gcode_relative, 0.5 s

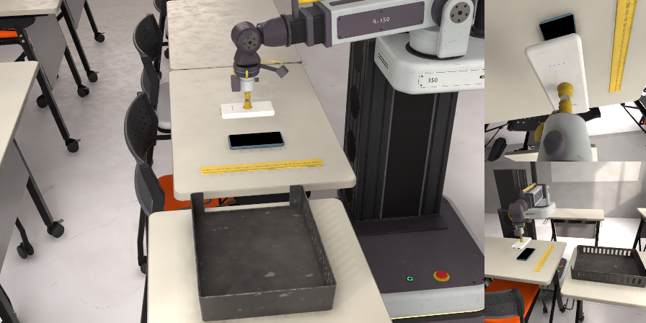R 125 -525 823, 1 0 -100, 100 0 1, 0. Camera 1732 -702 1627, -85 8 -51, 11 99 -2

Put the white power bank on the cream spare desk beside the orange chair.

G91 G1 X-97.6 Y15.6 Z-41.3
